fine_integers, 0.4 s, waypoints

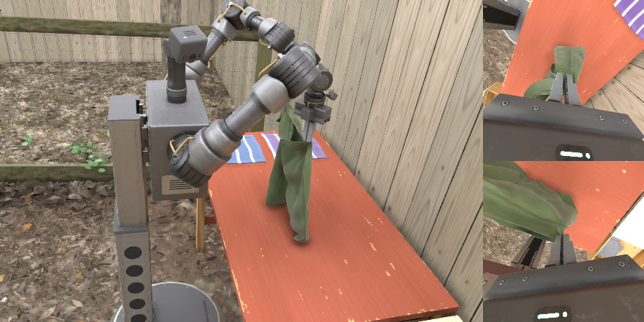R 471 -112 443, 0 -1 -100, 61 -80 1, 3. L 470 138 444, 0 1 -100, 93 36 0, 5. Base. Camera -55 -1252 1085, 22 82 -52, 97 -22 7
47136,-11225,44321,29701,10034,-45,267,46964,13783,44381,-17772,-25851,-68,549,0,0,0

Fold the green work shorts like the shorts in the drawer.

47140,-11250,45977,29770,10143,-45,257,46891,13825,46168,-17962,-25848,-8,685,-1,0,8
